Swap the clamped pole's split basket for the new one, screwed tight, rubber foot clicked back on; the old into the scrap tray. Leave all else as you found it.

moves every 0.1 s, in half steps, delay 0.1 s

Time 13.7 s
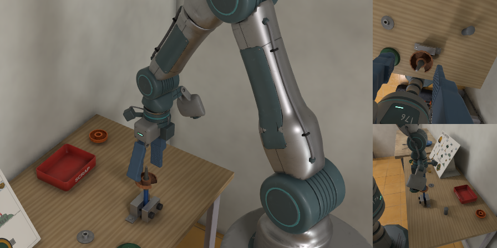C537 R497756545500600500558500581074e535615504

R499536498
R499536498
R500528497
R499518496
R501510494500500500460
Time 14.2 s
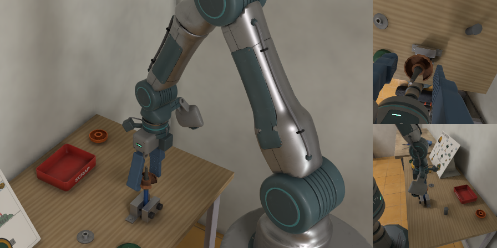C537 R496765545500600500559500581070e530619508

R499502496500500500460
R498498497500500500460
R499498498500500500460
R500498500501500502490
R500498500501500502490
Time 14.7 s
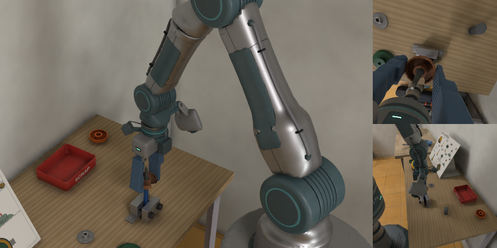C537 R496767544500600499559500581054e529620509

R500498500500500500490
hold
hold
hold
R495498504500468500500
